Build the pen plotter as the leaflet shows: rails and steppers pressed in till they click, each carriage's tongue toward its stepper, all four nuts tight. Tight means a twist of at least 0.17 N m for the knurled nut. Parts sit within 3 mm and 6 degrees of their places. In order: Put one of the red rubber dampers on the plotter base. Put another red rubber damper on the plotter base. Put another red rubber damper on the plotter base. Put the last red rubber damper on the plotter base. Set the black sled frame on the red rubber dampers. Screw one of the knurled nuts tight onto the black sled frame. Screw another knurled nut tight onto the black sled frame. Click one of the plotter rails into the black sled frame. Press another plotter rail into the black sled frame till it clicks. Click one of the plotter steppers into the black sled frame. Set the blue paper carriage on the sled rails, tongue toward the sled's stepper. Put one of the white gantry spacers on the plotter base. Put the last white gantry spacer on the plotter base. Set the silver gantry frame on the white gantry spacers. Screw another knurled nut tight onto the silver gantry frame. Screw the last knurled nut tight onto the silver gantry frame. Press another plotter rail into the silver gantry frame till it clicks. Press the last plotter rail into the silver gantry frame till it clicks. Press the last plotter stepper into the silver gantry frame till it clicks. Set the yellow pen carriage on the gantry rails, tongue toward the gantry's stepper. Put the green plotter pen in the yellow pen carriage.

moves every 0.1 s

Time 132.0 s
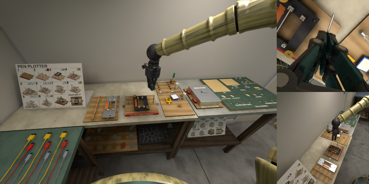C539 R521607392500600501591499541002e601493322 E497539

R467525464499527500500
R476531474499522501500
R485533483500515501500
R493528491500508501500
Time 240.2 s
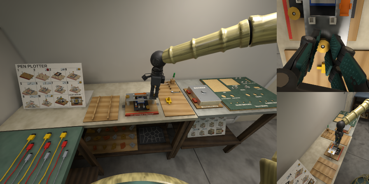C539 R527611383499600500521500598020e618504321 E497539

R499499500499553499500
R499499500499554499500e478476492
R499499499500553500500
R499499499500553500500e474474490
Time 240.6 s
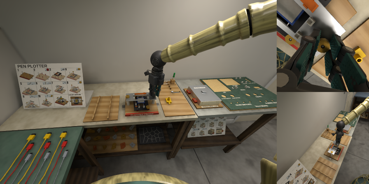C539 R527611383499600500590501544020e609494318 E497539

R499499499500554499500
R499499499500553499500e468474490
R499499499500553499500
R499499499500553499500e463476489
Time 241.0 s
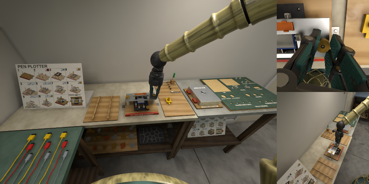C539 R527612383499600500594501466020e596483314 E497539

R499499499499553499500
R499499499499553500500
R499499499500553499500e455480487
R499499499500553499500
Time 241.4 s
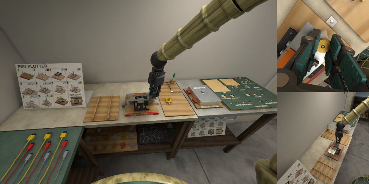C539 R528611383499600500541501409020e579474309 E497539

R499499499500553499500
R499499499500548499500e455488490
R499499499500538499500
R500499500500525500500
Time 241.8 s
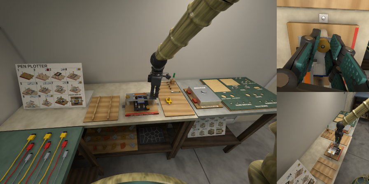C539 R528612383500600501478501402020e561469304 E497539

R500499499499512500500
hold
hold
R499499499500512500500
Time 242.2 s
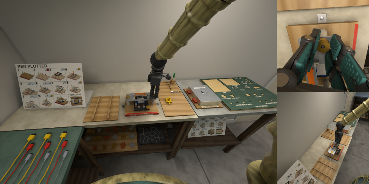C539 R528612383500600500471500404020e558468304 E497539

R499499499500521500500
R499499499500516499500e487498497
hold
hold
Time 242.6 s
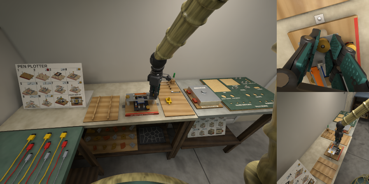C539 R528612383501600500455501411021e553468303 E497539

hold
R500499499500501501514
R500499499500501501509
R500499500500501500500
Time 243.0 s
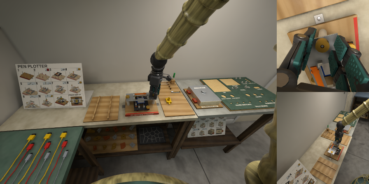C539 R528611383500600501454500411032e554468303 E497539

hold
hold
hold
R500497499
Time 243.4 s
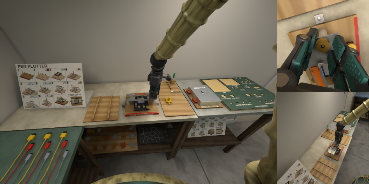C539 R528611383500600500454500411030e554468303 E497539

R499493500
R499492500
hold
hold
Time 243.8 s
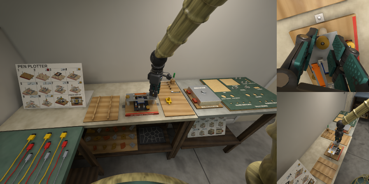C539 R527609383500600501454501411030e554467301 E497539

hold
R500493500500499500482
R501486502500497500500
R507486515500493500500
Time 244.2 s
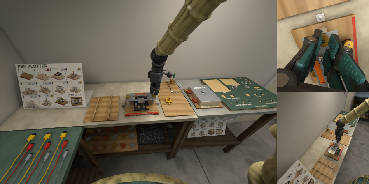C539 R528605384500600501457501410012e555466300 E497539

R514492530500489500500
R520502546499488500500e525520530
R524509553500487500500e526527538
R524512552500487500500e523528537
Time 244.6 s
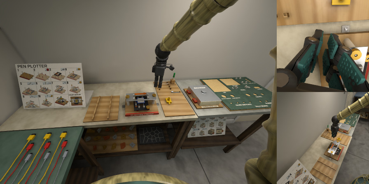C539 R537606403500600500474500403012e564473311 E497539

R522512548501487500500e520529534
R521514548501488500500e517531533
R523516550501489500500e516534534
R522518550501490500500e514535533
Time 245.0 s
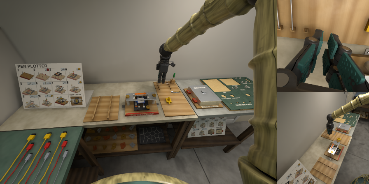C539 R547612425500600499492499400012e573487326 E497539

R521520546501490500500e513536532
R517520538501490500500e510533527
R513520529501491500500e507528521
R507516517501494500500e504520514
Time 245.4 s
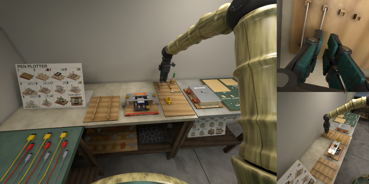C539 R554621440499600499505499400012e578502338 E497539

R502512508501497499500e501511507
R500505503e500504503
hold
hold
hold
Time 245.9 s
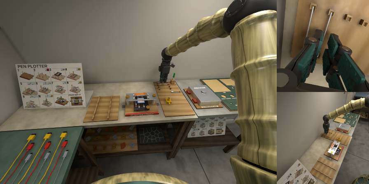C539 R555623441500600500507500400012e578505340 E497539

R500507499
R500515499
R500517500
R499513500
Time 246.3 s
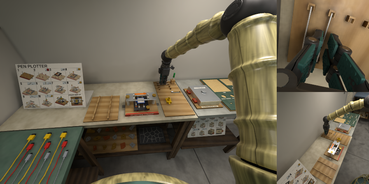C539 R555628441500600500507500400012e578507342 E497539

R499507500501500501500
hold
hold
hold
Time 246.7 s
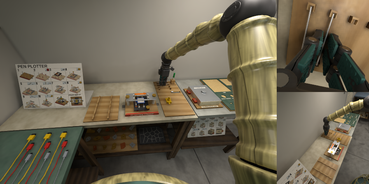C539 R555630441499600501507501400012e578508342 E497539

R500500499500500499488
hold
R499499500500500500500
hold
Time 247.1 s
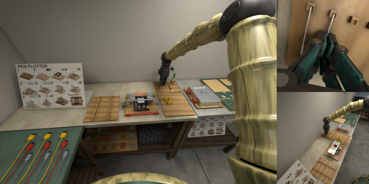C539 R555630441500600500507500400002e578508342 E497539

hold
hold
R499491499
R496482495
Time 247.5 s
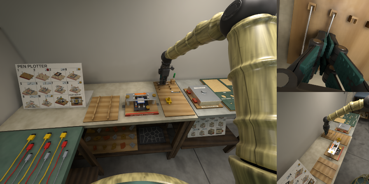C539 R554628441500600501507501400002e578507341 E497539

R483473481
R470469467
R460471457e485463472
R456477451e484465471
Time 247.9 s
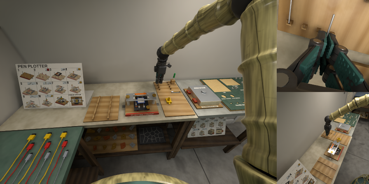C539 R541616426500600501507501400002e573494332 E497539

R455482449e480467471
R454484449e478470472
R453485449e477472472
R455487450e477475473
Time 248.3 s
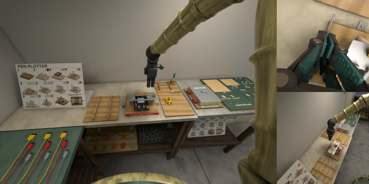C539 R521610404500600501507501400002e563480319 E497539

R458489453e478479474
R461492457e479482476
R468497464e482488483
R475504473
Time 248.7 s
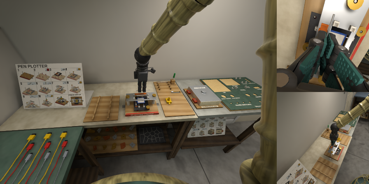C539 R507607389501600501507501400002e553472309 E497539

R486510485
R496513495
R500509500
hold
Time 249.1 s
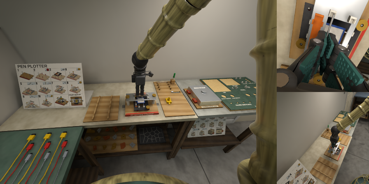C539 R503612385500600500507500400002e550472309 E497539

hold
hold
R500503500
R500505501
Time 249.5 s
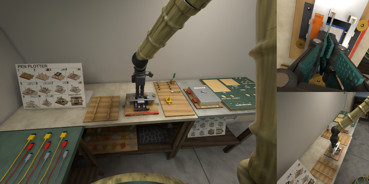C539 R504612385500600500507500400002e550472310 E497539

R500506500
R500505500
hold
R499502500
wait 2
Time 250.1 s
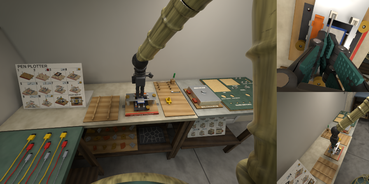C539 R504614385500600501507501400002e549473311 E497539

hold
R499501499
R499500499
R499499499
hold
hold
R499500499
R499501499
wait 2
R499501499500500500514
R499501499500500500506
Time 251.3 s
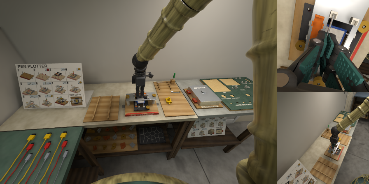C539 R504614385500600501507501400005e549473311 E497539

R499502500
hold
hold
hold
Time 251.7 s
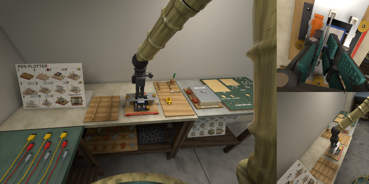C539 R504614385500600501507501400011e549473311 E497539

R499495500
R501488502e507497496
R508484511
R517485522
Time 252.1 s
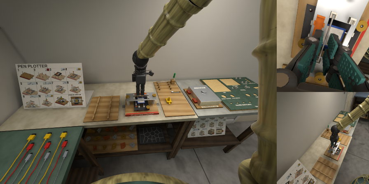C539 R505609387500600501507501400012e552472310 E497539

R527494535501500500500
R535503545e522516522
R539508550e525522528
R540511550501500500500e522524528
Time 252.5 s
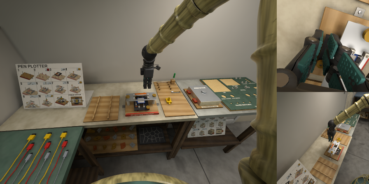C539 R519609404500600501507501400012e561478318 E497539

R538512549e520525527
R537512549502500500500e518527526
R537512548e517528525
R537513547e516529525
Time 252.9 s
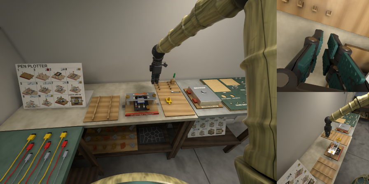C539 R536614425499600502507502400012e570490330 E497539

R534513544502500500500e514529524
R531513542e513529522
R527513535e510527519
R522512528e507523515
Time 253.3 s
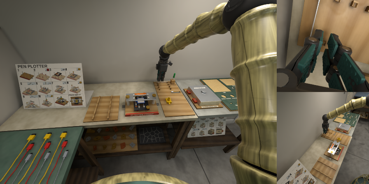C539 R550620443499600503507503400012e576503339 E497539

R514510519502500499500e504517511
R507508510e501510507
R501504503
R499501500
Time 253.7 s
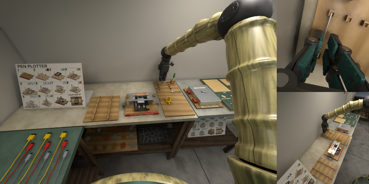C539 R554623449500600504507504400012e577509343 E497539

hold
hold
R499507500
R499514501
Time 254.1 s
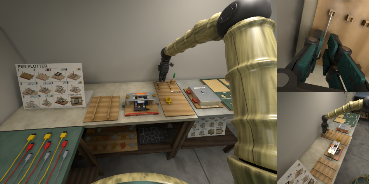C539 R554624449500600505507505400012e577509343 E497539

R500517501
R500514500
R500507499
hold
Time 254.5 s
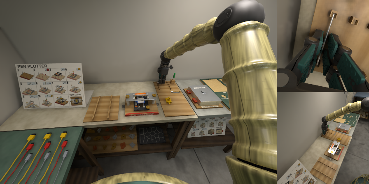C539 R554630449500600505507505400012e576512345 E497539

hold
R500500500499500500488
hold
R499500500500500500500
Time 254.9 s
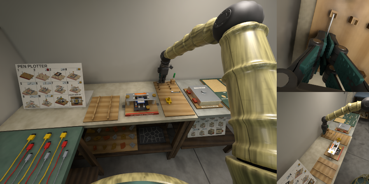C539 R554630449500600504507504400002e576512345 E497539

hold
hold
hold
R499492499
R497482495
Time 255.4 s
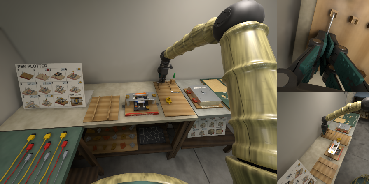C539 R554629449500600504507504400002e576511345 E497539

R487474481
R476471465499500500500e495466477
R468474453e492461472
R464479447e488461470
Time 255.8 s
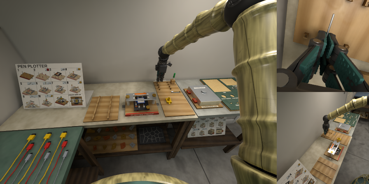C539 R545618436500600504507504400002e573497335 E497539

R462483445498500500500e485464470
R461485444e483467470
R462487444498500500500e482470470
R462488444498500500500e481472470
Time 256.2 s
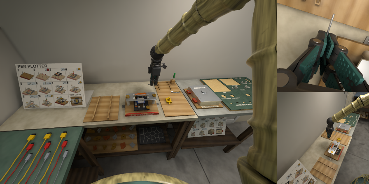C539 R528612412500600503507503400002e566482322 E497539

R462488446e482474471
R463489448
R465491449498500500500
R468494453
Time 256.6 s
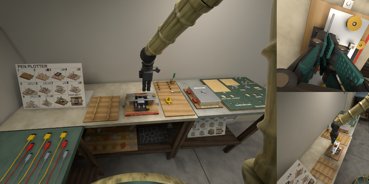C539 R515608392500600502507502400002e556471308 E497539

R474500462e488490483
R480506472498500501500e493496492
R489511485e494501501
R496512496e496503506
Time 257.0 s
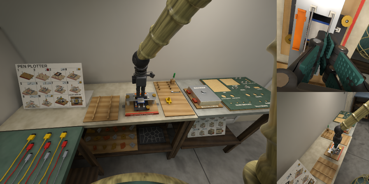C539 R504609377500600501507501400002e551468304 E497539

R499508499e499503505
Re500501502
hold
hold
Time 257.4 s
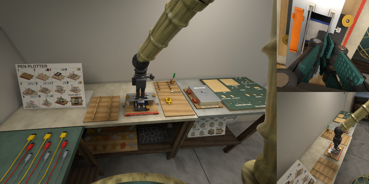C539 R504611377500600500507500400002e551469305 E497539

R499503501
R500506501
R500507500
R500505499
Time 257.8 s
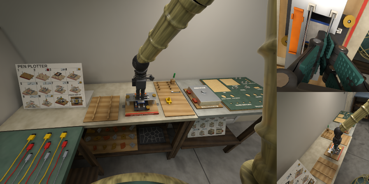C539 R504613377500600500507500400002e550470306 E497539

R500503500
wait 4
R499502500
R499500500
hold
hold
hold
R499501500
hold
R499502500
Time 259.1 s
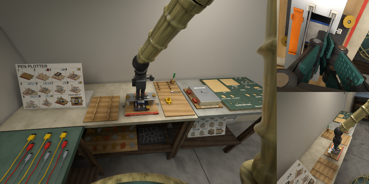C539 R504613377500600500507500400002e550470306 E497539

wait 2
R499502500500500500514
R499502500501500500506
hold
R500501499500500500500
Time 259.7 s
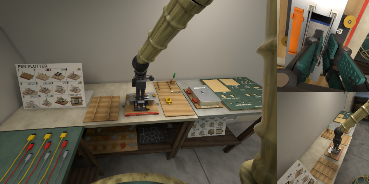C539 R504614377500600501507501400012e549470306 E497539

hold
hold
R500492500
R501483500
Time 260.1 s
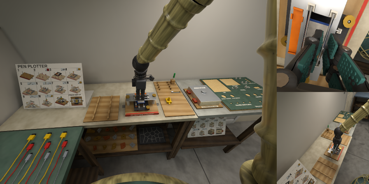C539 R504613377500600500507500400012e550469305 E497539

R506477503498500500500e514495493
R515478508496500499500e521499499
R532488520495500499500e527506509
R548500529494500498500e531513519
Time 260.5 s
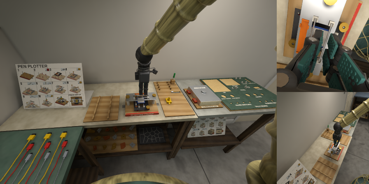C539 R511604381501600496507496400012e558469305 E497539

R556509533494500498500e533519525
R558513534494500499500e532521526
R558515533494499498500e529524527
R558515534493499497500e526527528
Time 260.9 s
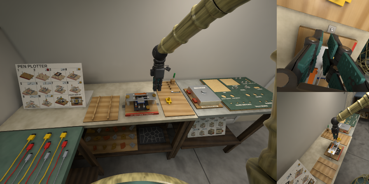C539 R536609395502599487507486401012e572478316 E497539

R557516533493500498500e524528527
R556516532494500498500e522528525
R554516531495500498500e520528524
R549516529496500498500e517528522
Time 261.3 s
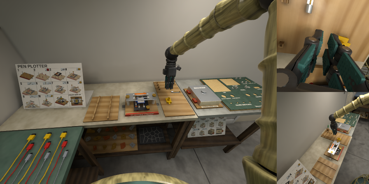C539 R558615407504597478507477403012e583491327 E497539

R542516525497499498500e513527520
R535515520497499498500e510524517
R524512514498500498500
R512509508499500499500
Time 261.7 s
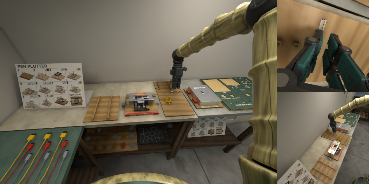C539 R576622418506596472507471404012e588501334 E497539

R504505502
hold
hold
R499500500
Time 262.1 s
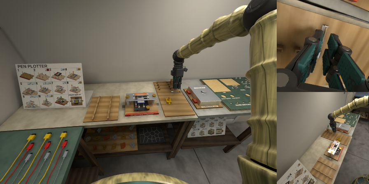C539 R578623419506596471507471405012e588502335 E497539

hold
hold
R501504499
R502509498
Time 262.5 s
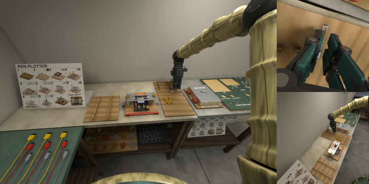C539 R578624419507596472507471404012e588503336 E497539

R502512496
R502513496
R501511496
R501508497
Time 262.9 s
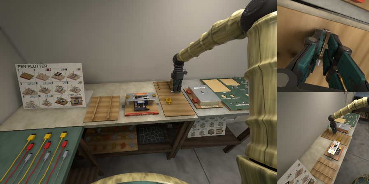C539 R578629417507596472507471405012e589504337 E497539

hold
R500501499
hold
hold
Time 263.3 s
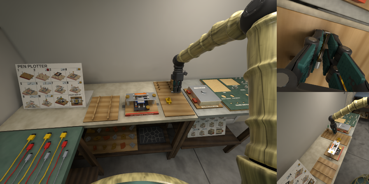C539 R579630416507596472507471405012e589504337 E497539

R499499500500500500488
hold
hold
R500500500
